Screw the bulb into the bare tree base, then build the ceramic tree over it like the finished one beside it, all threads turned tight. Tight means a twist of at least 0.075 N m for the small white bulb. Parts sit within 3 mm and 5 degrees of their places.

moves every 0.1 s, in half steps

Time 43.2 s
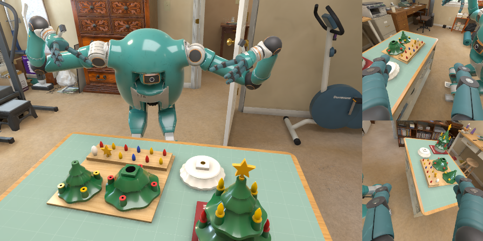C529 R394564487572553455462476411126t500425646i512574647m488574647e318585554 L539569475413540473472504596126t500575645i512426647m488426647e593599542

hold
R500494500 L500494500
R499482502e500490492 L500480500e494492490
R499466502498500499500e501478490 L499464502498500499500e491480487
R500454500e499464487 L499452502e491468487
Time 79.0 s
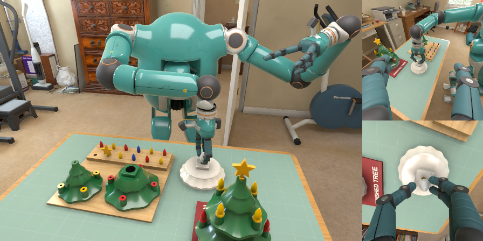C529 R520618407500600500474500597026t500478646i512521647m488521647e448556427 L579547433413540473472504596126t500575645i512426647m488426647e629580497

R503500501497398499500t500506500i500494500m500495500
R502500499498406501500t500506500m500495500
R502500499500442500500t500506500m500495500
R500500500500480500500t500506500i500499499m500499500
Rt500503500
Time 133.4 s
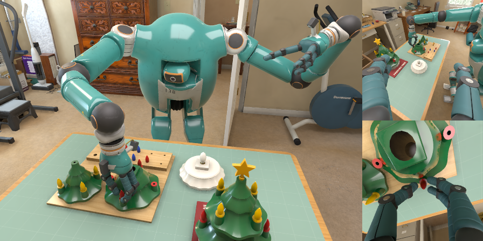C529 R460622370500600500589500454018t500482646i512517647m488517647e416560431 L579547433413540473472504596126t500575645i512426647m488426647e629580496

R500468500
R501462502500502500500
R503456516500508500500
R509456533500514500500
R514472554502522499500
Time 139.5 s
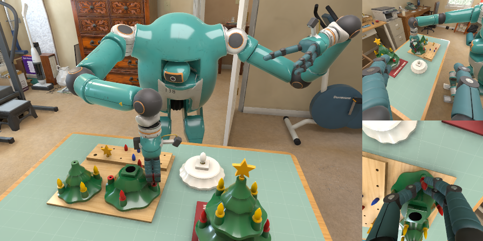C529 R481620385500600500515500401002t500490646i512511647m488508647e422564430 L579547433413540473472504596126t500575645i512426647m488426647e629580497

R499512498
R499508498
R500508500
R500506500t500504499i500494498m500499499
hold
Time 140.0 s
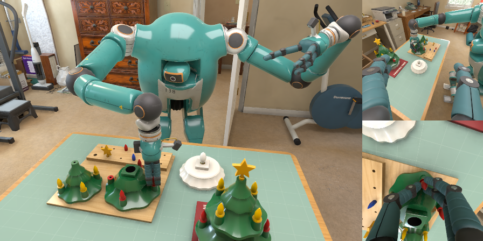C529 R481623385500600500515500401002t500490646i512511647m488508647e421564430 L579547433413540473472504596126t500575645i512426647m488426647e629580497

hold
hold
R500502500t500502499i500497499
Rt500500499i500499500
Rt500498500i500502500m500502500
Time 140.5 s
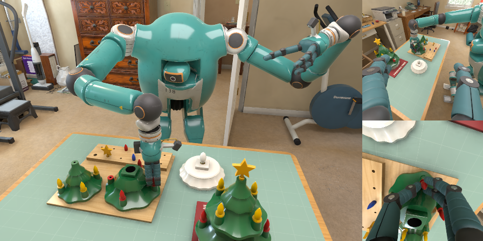C529 R481623385500600500515500401003t500490646i512511647m488508646e421565430 L579547433413540473472504596126t500575645i512426647m488426647e629580497

Rt500497500i500503500m500503500
Rt500496500i500504499m500505500
Rt500493500i500507499m500509500
Ri500507499m500509500
Rt500497500i500503500m500505501
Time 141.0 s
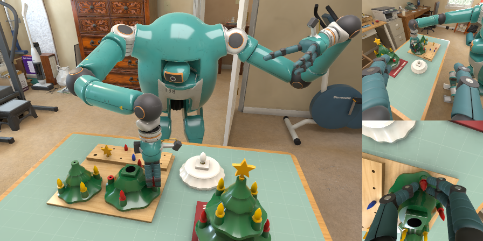C529 R481623385500600500515500401017t500483646i512518646m488515646e421565430 L579547433413540473472504596126t500575645i512426647m488426647e629580497

Ri500499500
R500498500i500499500
R500488500i500499500
R500476500
R500468500
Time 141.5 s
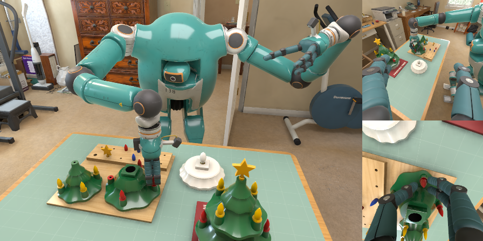C529 R481620385500600500515500401019t500482646i512518647m488517647e421563430 L579547433413540473472504596126t500575645i512426647m488426647e629580497

R501460502
R495452510
R486450521500504500500
R469470548500508500500
R454496572502510499500
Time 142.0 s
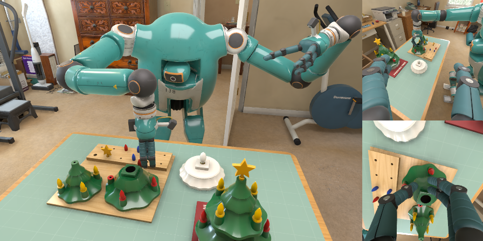C529 R478609390500600499512499401019t500482646i512518647m488517647e415559431 L579547433413540473472504596126t500575645i512426647m488426647e629580497

R446512581502512499500
R446516581500512500500e424504537
R449518582502512499500e427500541
R449518582503512501500
R449518582503512501500
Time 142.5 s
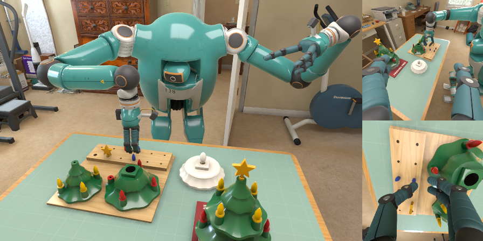C529 R462614415500600499499499400019t500482646i512518647m488517647e394561442 L579547433412540473472504596126t500575645i512426647m488426647e629580497

R448516580502512499500
R451516575500512500500
R455516569501510502500
R465512554503508501500
R478506535502506499500
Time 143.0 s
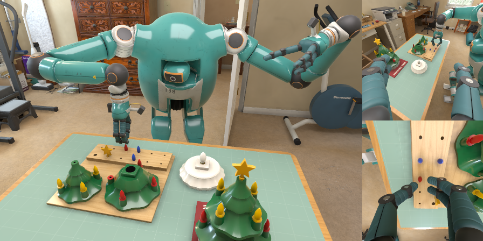C529 R450617433500600500490500401019t500482646i512518647m488517647e379559455 L579547433413540473472504596126t500575645i512426647m488426647e629580497

R489504518
R497502505
hold
hold
hold
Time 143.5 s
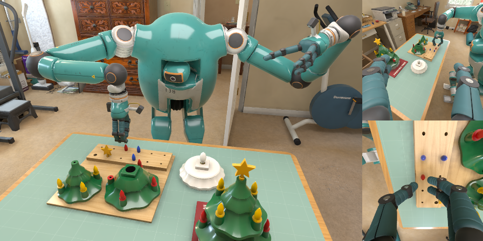C529 R449618435500600500489500401019t500482646i512518647m488517647e377558457 L579547433413540473472504596126t500575645i512426647m488426647e629580496

R503516501
R503532503
R503538503
R500534500
R500528500
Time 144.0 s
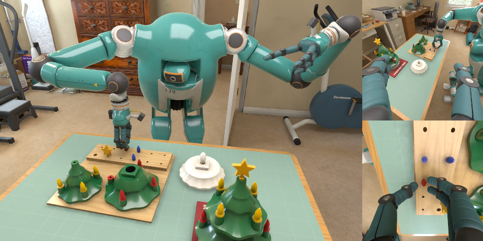C529 R449626435500600500489500401019t500482646i512518647m488517647e378562457 L579547433413540473472504596126t500575645i512426647m488426647e629580496

R500522500t500505500i500496500m500495500
R500514500t500506500i500495500m500494500
R500508500t500506500i500495500m500494500
R500504500t500506499i500495500m500494499
Rt500506500i500495500m500494500
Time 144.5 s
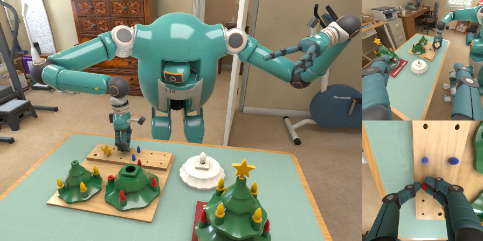C529 R450629435500600500489500401005t500489646i512512647m488511647e378564458 L579547433413540473472504596126t500575645i512426647m488426647e629580496

Rt500506500i500495500m500494500
Rt500500499i500495500m500499500
Rt500499499i500494500m500500499
Rt500505498i500497499m500495498
R500500500t500508498
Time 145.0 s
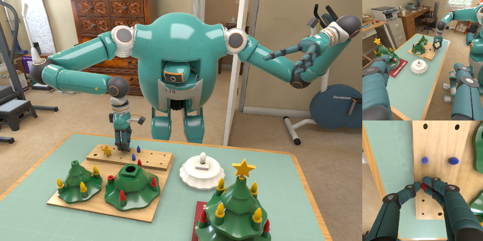C529 R450629435500600500489500401003t500489646i512509648m488509647e378564458 L579547433413540473472504596126t500575645i512426647m488426647e629580497

R500488500m500495499
R499472498i500498498
R499456492500502500500i500496498e499470492
R500448479500506500500
R498456450500512500500
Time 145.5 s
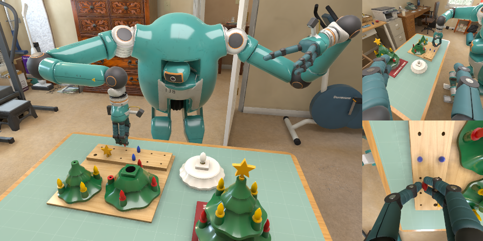C529 R449620433500600500487500401002t500491646i512510647m488510648e378559456 L579547433413540473472504596126t500575645i512426647m488426647e629580496

R496470423500518500500
R497478413500520500500
R496480411500522500500
R496482409500522500500
R496482411500522500500
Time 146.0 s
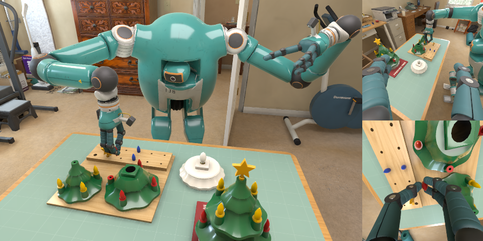C529 R448613410500600501468501405002t500491646i512510647m488510648e385558449 L579547433413540473472504596126t500575645i512426647m488426647e629580496

R498484417498520501500
R497486425498518501500
R497488444498514501500
R498492463498510501500
R500496481
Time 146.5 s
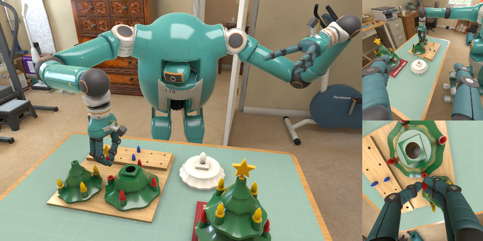C529 R448610391500600500454500411002t500491646i512510647m488510648e393558442 L579547433413540473472504596126t500575645i512426647m488426647e629580496

hold
hold
hold
hold
R498512501
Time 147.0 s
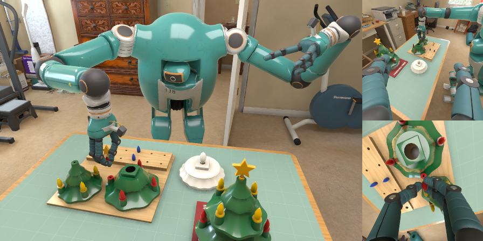C529 R448610391500600500454500411002t500491646i512510647m488510648e393558442 L579547433413540473472504596126t500575645i512426647m488426647e629580496

R498524501
R498532501
R498534501
R498532501e497508503
R500528500
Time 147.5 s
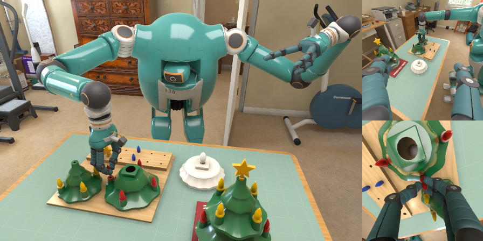C529 R447619391499600500454500411002t500491646i512510647m488510648e393561443 L579547433413540473472504596126t500575645i512426647m488426647e629580496

R500520500
R500514500
R500512500
R500512500
R500508500
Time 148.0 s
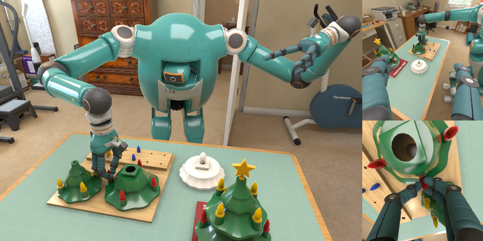C529 R447622391500600500454500411002t500491646i512510647m488510648e393563443 L579547433413540473472504596126t500575645i512426647m488426647e629580496

R500506500
hold
hold
hold
Rt500502499i500498499m500497499
R499502498t500501500i500499500m500499500
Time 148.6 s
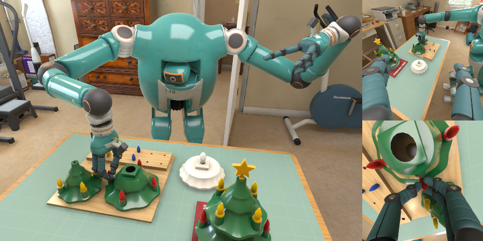C529 R447623391500600500454500411002t500490646i512510647m488509648e393564443 L579547433413540473472504596126t500575645i512426647m488426647e629580496

Rt500498500i500502500m500502500
R500502500t500497500i500503500m500503500
Rt500496500i500505500m500505500
Rt500492500i500509500m500509500
Rt500494499i500507500m500507499
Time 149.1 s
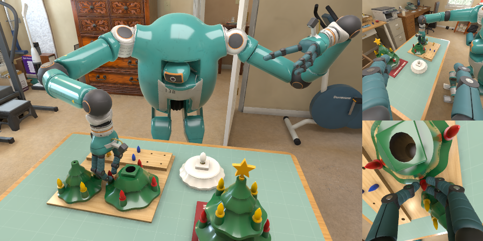C529 R447623391500600500454500411012t500485647i512515647m488514648e393564443 L579547433413540473472504596126t500575645i512426647m488426647e629580496

R500500500i500503500m500504499
Rm500501499
R500496500m500499500
R500486500
R500472500
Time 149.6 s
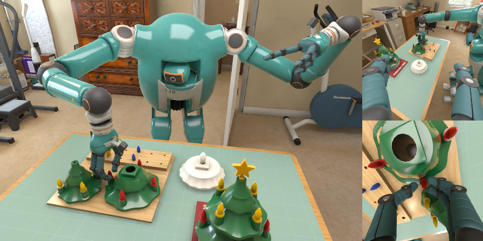C529 R447621391500600500454500411019t500482645i512518647m488517647e393563443 L579547433413540473472504596126t500575645i512426647m488426647e629580496

R500464500
R502464499499500498500t500494500i500506500m500507500
R504470501499502496500t500485500i500514500m500515500
R504478501496504495500t500478500i500522500m500523500
R506480498496504495500t500474500i500526500m500526500
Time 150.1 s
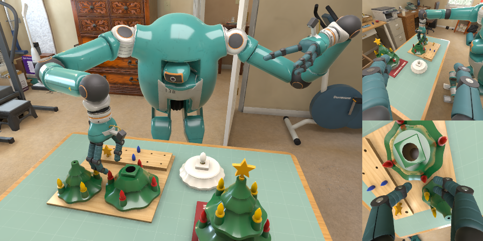C529 R448613391503600498452499412051t500465646i512533647m488533647e392560443 L579547433413540473472504596126t500575645i512426647m488426647e629580496

R506482498496506495500t500473499i500528499m500528499
R508488499496506493500t500472499i500528499m500528499
R510494499493506492500t500481500i500521499m500520499
R512496498493508492500t500489500
R512498498493508492500t500495500
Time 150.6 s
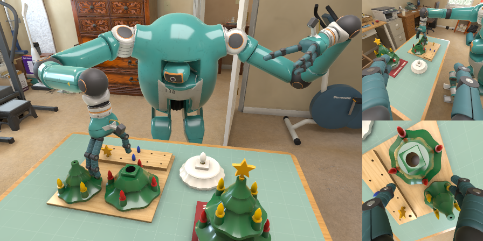C529 R451610391509599492446498416114t500434646i512565647m488565647e390560445 L579547433413540473472504596126t500575645i512426647m488426647e629580496

R512500498492508490500t500498500i500501500
R512500498492508490500m500501500
R512500498492508490500
R512500498492510490500
R512502498492508490500t500501500
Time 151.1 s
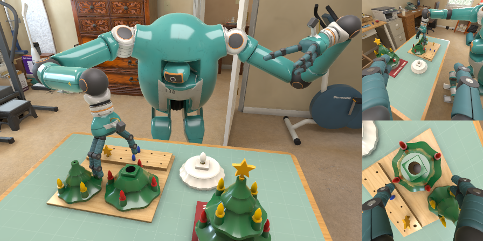C529 R454610390517597485440498420117t500432646i512566647m488566647e387561447 L579547433413540473472504596126t500575645i512426647m488426647e629580496

R512500498492508490500
R512500498492508490500
R512500498493508492500
R512502498493508492500
R512502498492508490500e490500509
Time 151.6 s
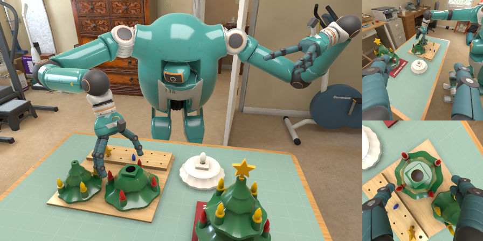C529 R458611389524594476434498425116t500433646i512566647m488566647e385563450 L579547433413540473472504596126t500575645i512426647m488426647e629580496

R512500498492508490500
R512500498493508492500
R512502498493508492500
R512500498493508492500
R510500499493506492500
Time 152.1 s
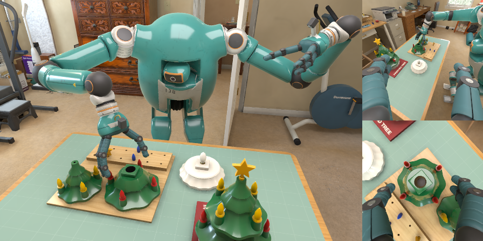C529 R461611388530590468428499431116t500433646i512566647m488566647e384564452 L579547433413540473472504596126t500575645i512426647m488426647e629580496

R508502499494506494500
R506502500496504495500
R504500501497504497500
R504500501497504497500
R504500499497502497500
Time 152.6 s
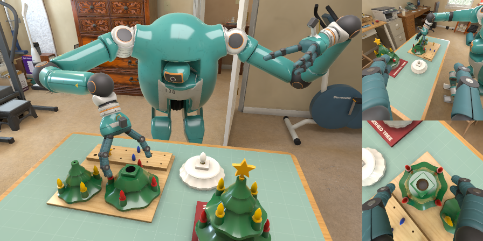C529 R463611388532587463425499434116t500433646i512566647m488566647e383566453 L579547433413540473472504596126t500575645i512426647m488426647e629580496

hold
hold
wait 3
R500514500
R502526499
R502534499500502500500
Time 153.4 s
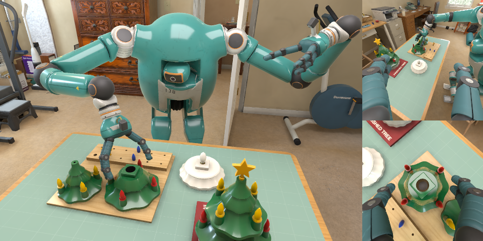C529 R464614388533587462425500434116t500433646i512566647m488566647e383568453 L579547433413540473472504596126t500575645i512426647m488426647e629580496

R502536499
R501538502
R500536500
R500532500
R500524500t500504500i500496500m500496500
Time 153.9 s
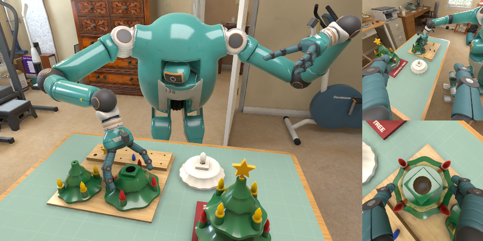C529 R464623388532587462424500435116t500433646i512566647m488566647e384573455 L579547433413540473472504596126t500575645i512426647m488426647e629580496

R500516500t500505500i500495500m500495500
R500510500i500495500m500495500
Rt500503500i500495500m500495500
Ri500495500m500495500
Rt500502500i500495500m500495500
Rt500502500i500495500m500499500
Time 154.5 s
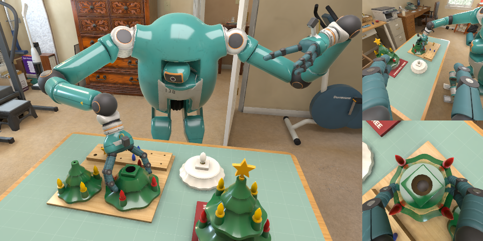C529 R464626388532587462424500435101t500439646i512557647m488558646e384574455 L579547433413540473472504596126t500575645i512426647m488426647e629580496

Rt500503500i500499500
Ri500497501m500496501
Rt500509501i500492501m500490501
Rt500516501i500486501m500484501
R500500500t500517501i500485501m500484501
Rt500518501i500484501m500483501
R500496500
R500480500
R502460499m500485501
R504436501
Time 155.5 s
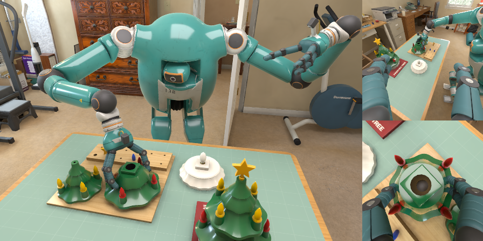C529 R464622388532587462424500435098t500441646i512555647m488556647e384572454 L579547432413540473472504596126t500575645i512426647m488426647e629580496

R508420506e498460486
R525410511t500519501i500487500e507458477
R546412519e523470467
R572434527502498499500e541488459
R589460534e558502454
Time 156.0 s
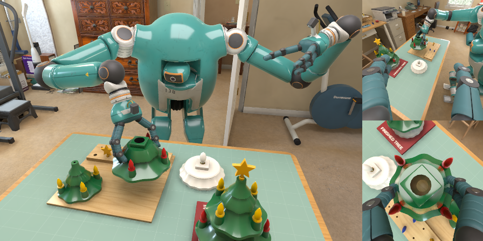C529 R474601392533587462424500435098t500441646i512555647m488556647e389565447 L579547433413540473472504596126t500575645i512426647m488426647e629580496

R598484537e569512452
R600498537e576518456
R602502536e581516459
R601502539499498498500
R597504538
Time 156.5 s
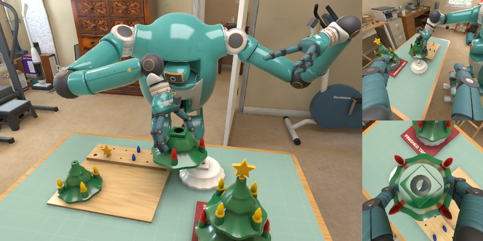C529 R502600402533587462425500434098t500441646i512555647m488556647e411569435 L579547432413540473472504596126t500575645i512426647m488426647e629580496

R589502534
R570502528
R546500519
R522498510500498500500
hold
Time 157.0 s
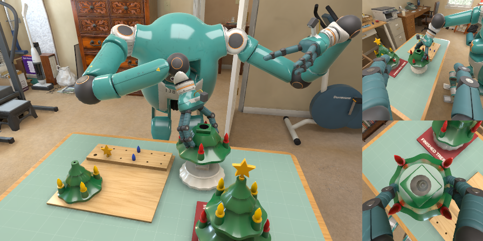C529 R518600409533586462425500433098t500441646i512555647m488556647e427571431 L579547433413540473472504596126t500575645i512426647m488426647e629580496

R500498500
hold
hold
hold
R499506496502500499500
R500516494
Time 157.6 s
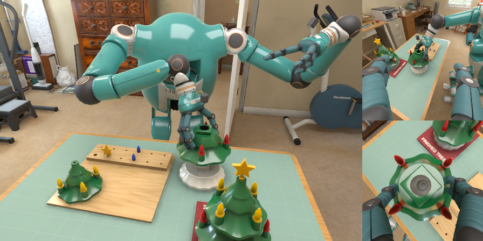C529 R518602408533587463425500433098t500441646i512555647m488556647e426571431 L579547433413540473472504596126t500575645i512426647m488426647e629580496

R501530496502500499500e494512506
R499540498e492518509
R497542499e492520509
R500540500e496520508
R501528502e498516507
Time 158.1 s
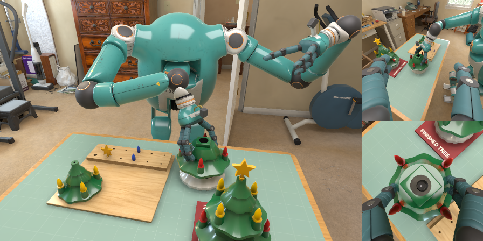C529 R518613408534587464426501433098t500441646i512555647m488556647e425576434 L579547432413540473472504596126t500575645i512426647m488426647e629580496

R501518502e497510505
R501514502e497506503
R498512501
R498508501
R500506500
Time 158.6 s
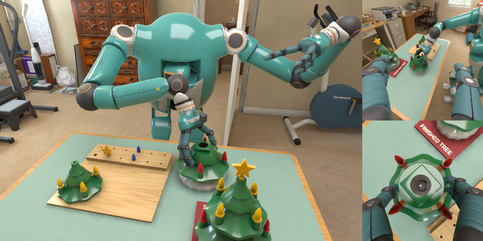C529 R518617408534587464426501433098t500440646i512555647m488556647e425579435 L579547433413540473472504596126t500575645i512426647m488426647e629580496

hold
R500500500
hold
hold
R500502500t500510501i500494500m500493500
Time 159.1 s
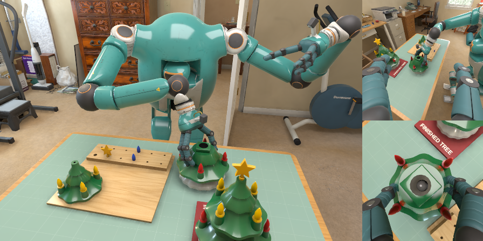C529 R519617408534587464426501433098t500440646i512555647m488556647e425579435 L579547433413540473472504596126t500575645i512426647m488426647e629580496

Rt500501500i500500501m500500501
Rt500498500i500502500m500502500
Rt500497500i500503500m500503500
Rt500497500i500504500m500503500
Rt500494500i500508500m500508500
Ri500508500
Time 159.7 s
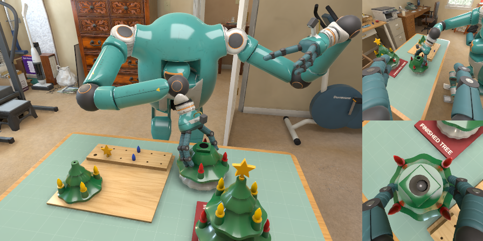C529 R518617408534587464426501433106t500436646i512559647m488560647e425579435 L579547433413540473472504596126t500575645i512426647m488426647e629580496

Rt500497500
hold
R500498500t500501500
R500488500
R500476500
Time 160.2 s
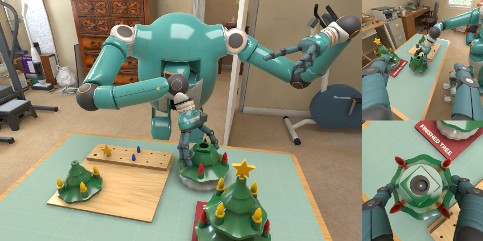C529 R518615408534587464426501433116t500433645i512565647m488566647e425579435 L579547433413540473472504596126t500575645i512426647m488426647e629580496

R500458500
R497442499t500505500i500497500m500497500
R487438500500504500500t500512500i500489500m500489500
R473440496500508500500t500512500m500489500e484464490
R444464489500514500500t500509500i500490500m500489500e458474501
